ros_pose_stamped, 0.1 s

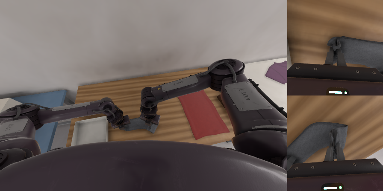R 310 -47 71, -9 -9 -99, -37 -92 12, 7. L 314 138 15, 3 -8 -100, 29 -95 9, 8. Base. Head 0 57. Camera 125 1 715, 54 0 -84, 0 -100 0
right_pose: {position: {x: 0.3102, y: -0.0471, z: 0.0706}, orientation: {x: 0.979, y: -0.191, z: -0.038, w: 0.052}}
right_gripper: {position: 0.0068}
left_pose: {position: {x: 0.3137, y: 0.1379, z: 0.0152}, orientation: {x: 0.988, y: 0.149, z: 0.010, w: 0.044}}
left_gripper: {position: 0.0081}
base: {forward: 0.0000, left: 0.0000, turn_left: 0.000}
head: {pan: 0.002, tilt: 1.000}

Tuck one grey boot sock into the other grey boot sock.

right_pose: {position: {x: 0.3240, y: -0.0203, z: 0.0481}, orientation: {x: 0.986, y: -0.138, z: -0.040, w: 0.079}}
right_gripper: {position: 0.0071}
left_pose: {position: {x: 0.3128, y: 0.1388, z: 0.0123}, orientation: {x: 0.988, y: 0.150, z: 0.009, w: 0.042}}
left_gripper: {position: 0.0061}
base: {forward: 0.0001, left: 0.0001, turn_left: 0.000}
